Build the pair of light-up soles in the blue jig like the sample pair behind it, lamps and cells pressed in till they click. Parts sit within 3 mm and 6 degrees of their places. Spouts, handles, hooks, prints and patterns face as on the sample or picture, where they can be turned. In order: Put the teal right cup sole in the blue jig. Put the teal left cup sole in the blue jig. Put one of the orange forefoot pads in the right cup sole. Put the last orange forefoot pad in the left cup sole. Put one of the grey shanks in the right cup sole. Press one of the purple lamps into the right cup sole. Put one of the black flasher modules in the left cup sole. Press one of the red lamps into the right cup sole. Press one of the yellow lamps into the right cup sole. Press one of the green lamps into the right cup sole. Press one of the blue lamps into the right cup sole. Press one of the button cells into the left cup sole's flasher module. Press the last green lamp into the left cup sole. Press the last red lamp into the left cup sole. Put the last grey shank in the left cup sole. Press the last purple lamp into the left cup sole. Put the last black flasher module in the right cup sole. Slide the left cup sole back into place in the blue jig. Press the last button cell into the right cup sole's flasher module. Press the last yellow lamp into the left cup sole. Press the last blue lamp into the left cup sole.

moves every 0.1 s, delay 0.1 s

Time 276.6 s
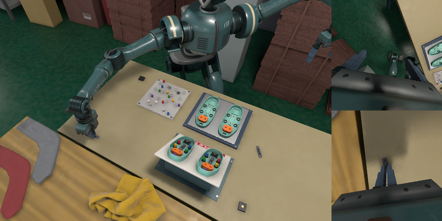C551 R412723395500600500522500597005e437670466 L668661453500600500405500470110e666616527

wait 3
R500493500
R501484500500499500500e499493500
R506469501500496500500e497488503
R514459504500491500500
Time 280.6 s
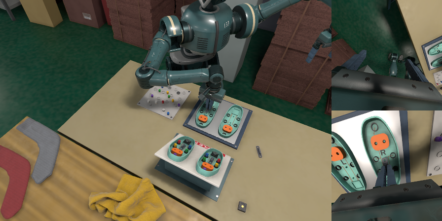C551 R550715430500600500413500550005e476672438 L668661453500600500405500470110e666616527

R500507500
R500508500
R500507500
R500506500
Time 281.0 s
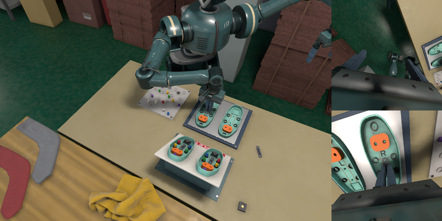C551 R550718430500600500413500550005e476673438 L668661453500600500405500470110e666616527

hold
R500503500
hold
hold
R500500500500500500500
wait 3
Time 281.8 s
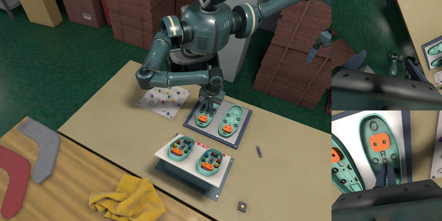C551 R550719430500600499413500550005e476673438 L668661452500600500405500470110e666616527

R500500500500500500510
R500500500500500500508
hold
hold
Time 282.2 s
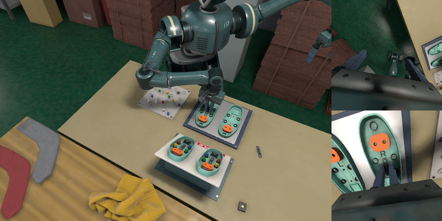C551 R550719430500600499413500550013e476673438 L668661453500600500405500470110e666616527

R500498500
R500492500
R500483500
R500471500
R501464500
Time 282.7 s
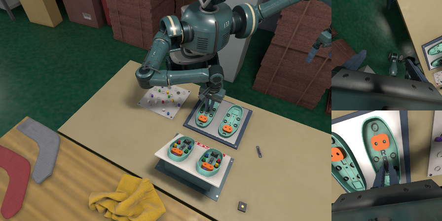C551 R550714430500600499413501550013e476672438 L668661452500600500405500470110e666616527

R500465500e503477499 Le500500501
R500471500e502474500
R500479499501500500500e502482500
R500487500e502491500
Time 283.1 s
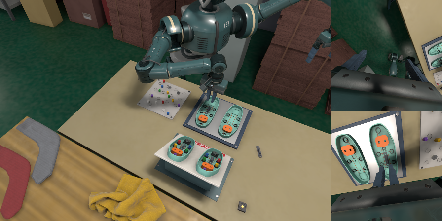C551 R550701430500600499413501550013e477663437 L668661453500600500405500470110e666616527

R500494500
hold
hold
hold
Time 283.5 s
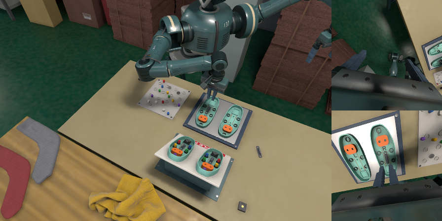C551 R550698430500600500413500550013e477661437 L668661453500600500405500470110e666616527

B500501499
B502503494
B504508485
B507513475
B509518466
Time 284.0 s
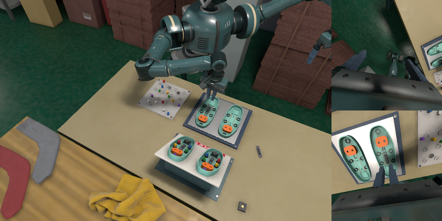C551 R549698430500600500415500552013e477661439 L668661449500600500404500473110e667616525

B511522458
B514526450
B516529443
B518532437
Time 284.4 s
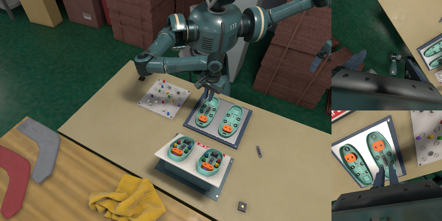C551 R546698429500600500422500562013e475661446 L666661433500600500401500485110e674616509

B519534433
B520536429
B521537427
B521538426
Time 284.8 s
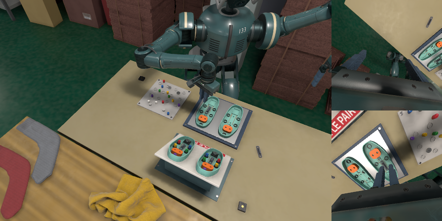C551 R540698428500600500436500577013e474661458 L659661408500600500400500505110e681616482

B522538426
B521537427
B520535429
B519534433
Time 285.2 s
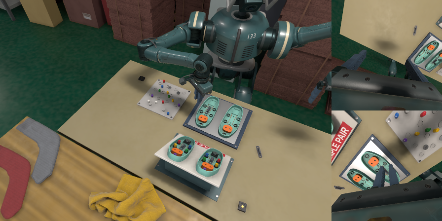C551 R534698428500600500453500588013e476661472 L645661384500600500403500526110e684616451

B518532438
B516529444
B514525450
B511522457
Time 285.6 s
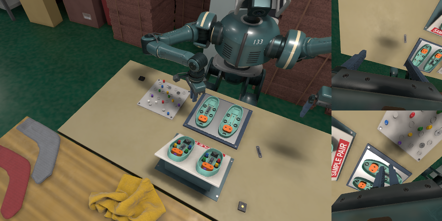C551 R529698429500600500469500595013e479661483 L631661366500600500409500542110e680616425

B509518466
B507513475
B504508484
hold
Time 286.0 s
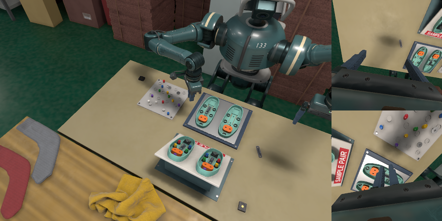C551 R526698430500600500478500598013e482661489 L622661358500600500414500551110e676616410

hold
hold
hold
hold
R495501503500504500507
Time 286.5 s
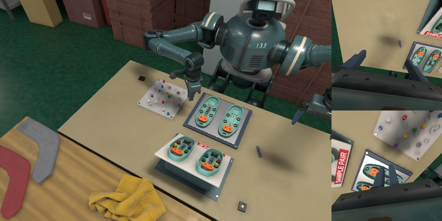C551 R526698431500600500479500598013e483661490 L621661358500600500414500551110e675616409

R487502507500509500500
R475505514500518500500
R464507520500526500500
R457508524500532500500
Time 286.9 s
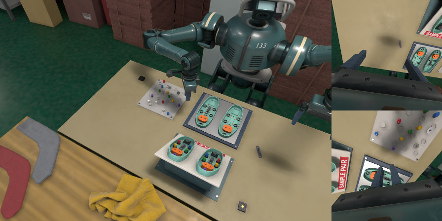C551 R521699434500600500492500600020e481661495 L621661358500600500414500551110e675616409

R453508525500534500500
R452509526501535501500
R452510526501535501500
R452510526500535500500
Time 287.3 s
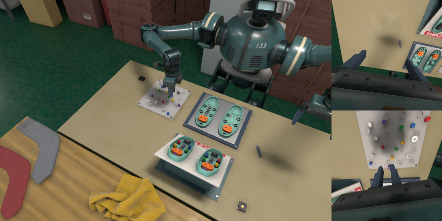C551 R502703444500600500539500592020e476664512 L621661358500600500414500551110e675616409

R454511525500534500500
R460513522500530501500
R469515517501524501500
R481515510500516501500
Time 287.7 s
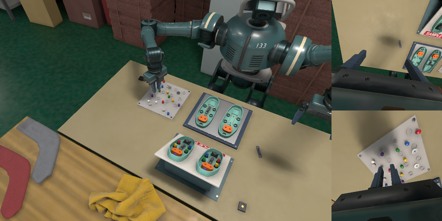C551 R483707454500600500577500564020e476666528 L621661358500600500414500551110e675616409

R492513505500509500500
R498508501
R499504500
hold
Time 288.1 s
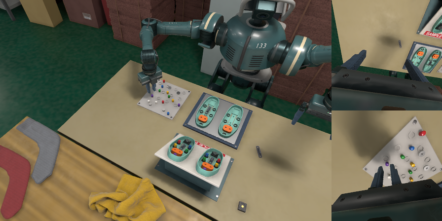C551 R478713457500600500586500550020e476668531 L621661358500600500414500551110e675616409

hold
hold
R501506501
R501511502
R501515502
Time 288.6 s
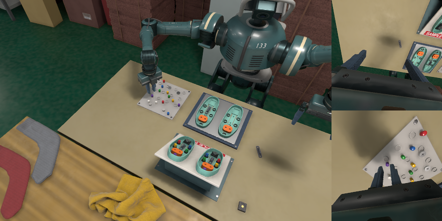C551 R478714457500600500586500551020e476668531 L621661358500600500414500551110e675616409

R500515501e500500501
R500512500
R500507500
R500504500
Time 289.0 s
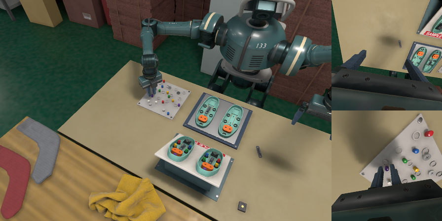C551 R478719457500600500586500551020e476668532 L621661358500600500414500551110e675616409

R500502500
hold
R500500500500500500480
hold
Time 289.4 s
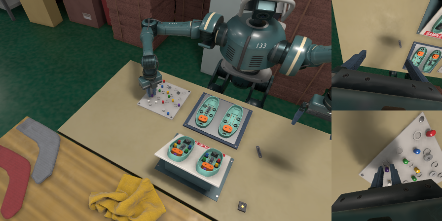C551 R478721457500600500586500551020e476669532 L621661358500600500414500551110e675616409

hold
hold
hold
hold
R501493500
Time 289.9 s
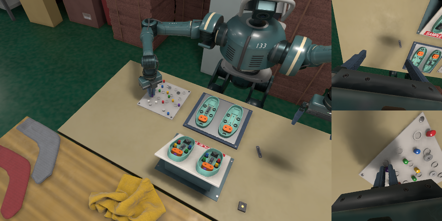C551 R478721457500600500586500551011e476669532 L621661358500600500414500551110e675616409

R502484498500501500500
R507473493500507500500
R516466487501513500500
R530471476501518500500
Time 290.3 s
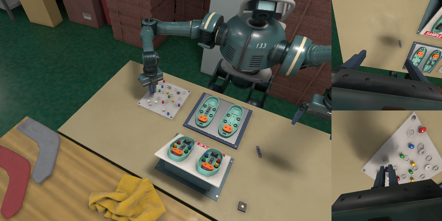C551 R480713456500600500589500545011e476667531 L621661358500600500414500551110e675616409

R541481467500521500500
R547492462500522500500
R549497461500523500500e506494449
R550500461500523500500
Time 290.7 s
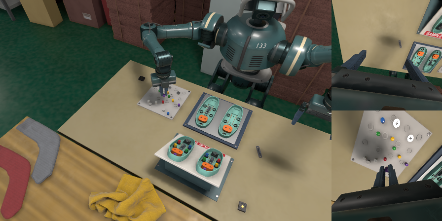C551 R497706442500600500598500517011e476665515 L621661358500600500414500551110e675616409

R550500461500523500500
R549501461500523500500
R548501461500523500500
R548502461499523500500
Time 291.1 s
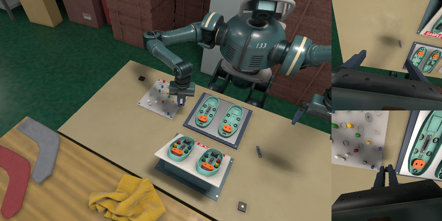C551 R518706426500600501599500485011e481663493 L621661358500600500414500551110e675616409

R547504463499522501500
R540508469499519501500
R531512476500515500500
R517515486500510499500
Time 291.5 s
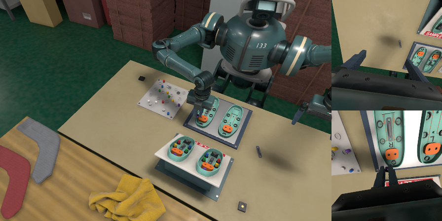C551 R536708412499600500590501457011e493663474 L621661358500600500414500551110e675616409

R507515494499505500500
R501510499499502500500
R500505500
hold
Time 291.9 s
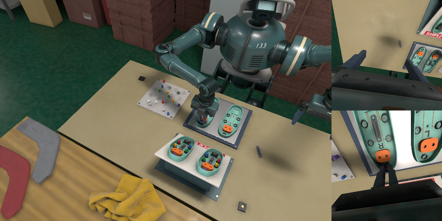C551 R539713409500600500587500450011e496666470 L621661358500600500414500551110e675616409

hold
R500500500
hold
R500501500
R501504501
R502508501
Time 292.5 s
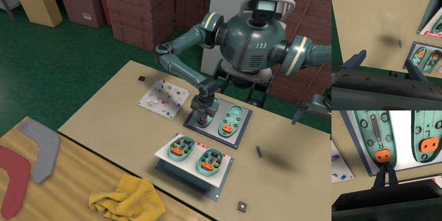C551 R539714409500600500587500450011e496666470 L621661358500600500414500551110e675616409

R501510501
R500509500
R500507500
R500505499
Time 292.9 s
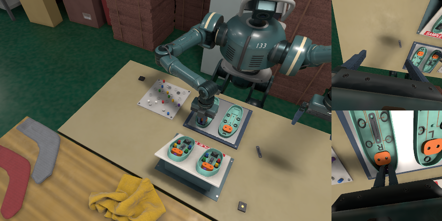C551 R539717409500600500587500451011e496668470 L621661358500600500414500551110e675616409

hold
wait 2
R500508500
R500513500
R500514501
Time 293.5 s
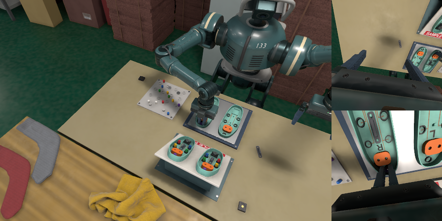C551 R539718409500600500587500450011e496668470 L621661358500600500414500551110e675616409

R500514501
hold
hold
R500507500
R500501500502500499510
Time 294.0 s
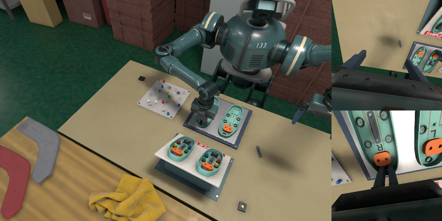C551 R539718409499600499587500450011e496669470 L621661358500600500414500551110e675616409

R500500500501500499504
hold
hold
R500498500
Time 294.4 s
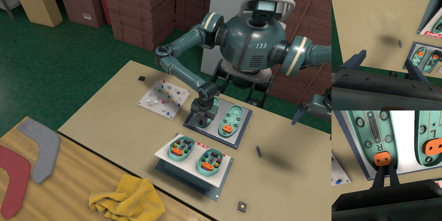C551 R539718409500600500587500451015e496669470 L621661358500600500414500551110e675616409

R500492500499500501500
R498483501
R491473510
R481467520500499500530
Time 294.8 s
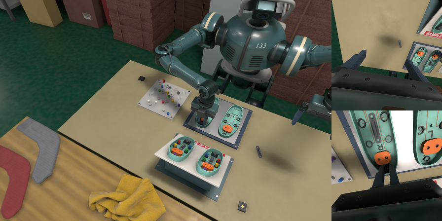C551 R539715409499600499587500451015e496667470 L621661358500600500414500551110e675616409

R469473533
R460484543500498500500e469491548
R455495549
R455498550501498499500
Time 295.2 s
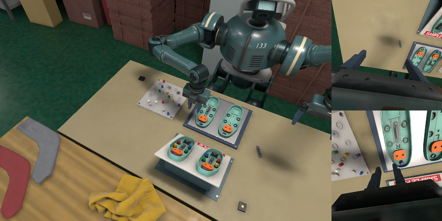C551 R527705422499600498588500452037e486662483 L621661358500600500414500551110e675616409

R455500549
R454500549501498500500
R455501550501498500500
R455501549501498500500
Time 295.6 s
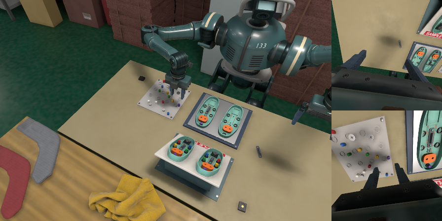C551 R509704442500600499589500454045e477663509 L621661358500600500414500551110e675616409

R455500549
R455500549501498500500
R455500549
R454500549
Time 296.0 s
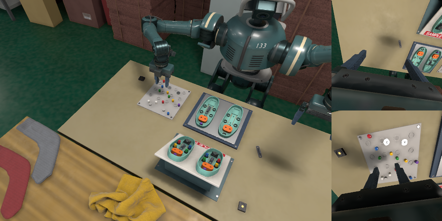C551 R490704463500600499590500456045e476665535 L621661358500600500414500551110e675616409

R454502548500498500500
R456504547
R462510541
R470515533501499501500
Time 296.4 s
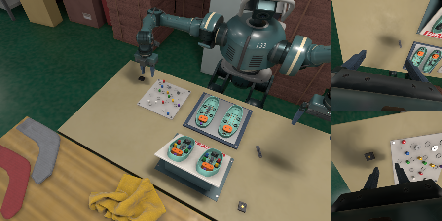C551 R471705483501600499591499458045e483665556 L621661358500600500414500551110e675616409

R481518520
R491517509
R498512502500499500500
R500506500
